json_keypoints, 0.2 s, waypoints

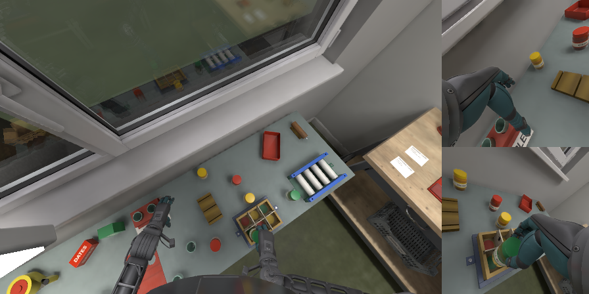R 97 -171 951, -1 1 -100, 97 -24 -1, 44, tips 15 15 124, 24 74 125, 6 74 125, -10 43 56. L 202 241 953, 0 0 -100, -100 0 0, 96, tips 15 12 123, 21 -106 124, 4 -106 125, -13 -107 122. Base. Head 0 69. Camera 216 0 1774, 36 0 -93, 0 -100 0
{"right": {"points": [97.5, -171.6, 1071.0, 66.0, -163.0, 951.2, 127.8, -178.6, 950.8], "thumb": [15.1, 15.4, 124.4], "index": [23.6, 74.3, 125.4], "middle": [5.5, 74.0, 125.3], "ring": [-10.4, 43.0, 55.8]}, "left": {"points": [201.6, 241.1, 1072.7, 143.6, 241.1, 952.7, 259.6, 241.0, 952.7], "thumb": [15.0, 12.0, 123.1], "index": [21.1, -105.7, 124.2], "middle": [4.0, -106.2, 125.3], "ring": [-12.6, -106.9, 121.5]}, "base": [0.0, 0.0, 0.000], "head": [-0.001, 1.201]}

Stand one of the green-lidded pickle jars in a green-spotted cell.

{"right": {"points": [97.6, -171.6, 1069.5, 73.2, -164.8, 949.7, 120.6, -176.7, 949.3], "thumb": [18.2, 49.6, 115.3], "index": [21.7, 56.0, 121.1], "middle": [5.3, 57.5, 120.0], "ring": [-10.4, 43.5, 55.9]}}
